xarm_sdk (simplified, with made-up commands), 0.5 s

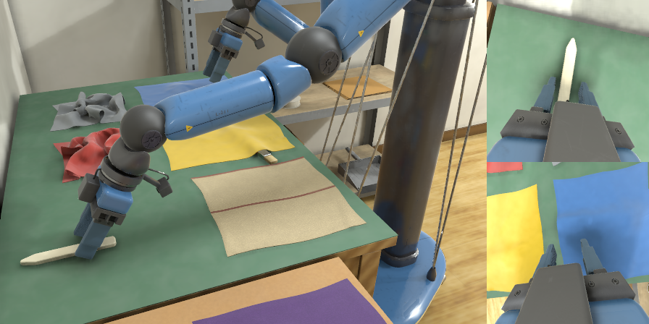R 413 -234 888, 47 0 -88, 0 -100 0, 50. L 805 276 818, 55 -1 -83, -2 -100 0, 47. Base. Camera 762 927 1312, -31 -81 -50, -93 36 -2
right.set_servo_cartesian([413.0, -233.9, 888.3, 179.9, -27.8, 0.0])
right.set_gripper_position(452)
left.set_servo_cartesian([804.5, 275.6, 817.8, -179.7, -33.6, -1.2])
left.set_gripper_position(427)
base.move(0.0, 0.0, 0.0)

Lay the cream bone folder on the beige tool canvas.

right.set_servo_cartesian([413.2, -234.0, 888.4, 179.9, -27.8, 0.0])
left.set_servo_cartesian([804.6, 275.4, 816.5, -179.1, -33.8, -1.1])
left.set_gripper_position(64)
base.move(-0.1, 0.0, 0.0)
